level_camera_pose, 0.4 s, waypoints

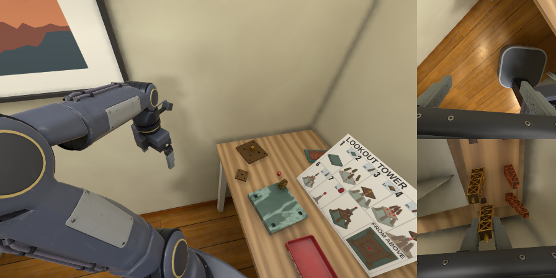R 780 667 -259, 14 98 -17, 98 -11 15, 20. L -166 471 393, 0 100 0, 82 0 -58, 110. Base. Camera 800, 0 71 71, 100 0 0
R695667185514598483598489515020 L459618348500600500582500442110 B500500500

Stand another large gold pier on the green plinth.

R693635202510598482599489494000
